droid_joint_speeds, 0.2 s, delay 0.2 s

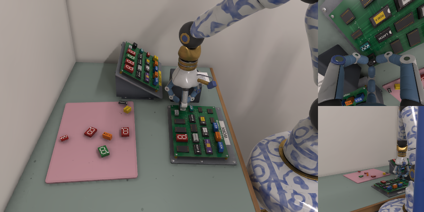R joints 15 22 -19 113 10 46 -67, 414 -212 42, 0 1 -100, 89 46 0, 21, tips 0 -15 133, 18 11 132, -16 11 132. Torso joints 483. Base. Camera 534 484 594, -5 -78 -63, -100 1 6

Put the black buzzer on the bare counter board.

[0.01, 0.03, 0.01, 0.01, 0.02, -0.04, -0.02, 0.96, 0.000, 0.000, 0.000, 0.000, 0.000, 0.000, 0.000, 0.000, 0.000, 0.000, 0.000, 0.000, 0.00]
